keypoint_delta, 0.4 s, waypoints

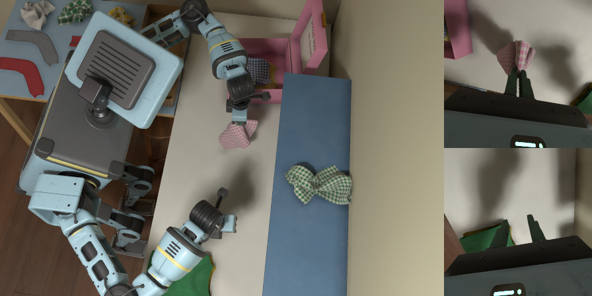R -4 1406 415, 23 96 15, 97 -21 -13, 39. L 50 1402 791, 1 100 1, -6 1 -100, 7. Base. Camera 2399, -1 90 44, 100 1 0

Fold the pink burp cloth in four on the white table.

R500500500 L500500500500500504499500495
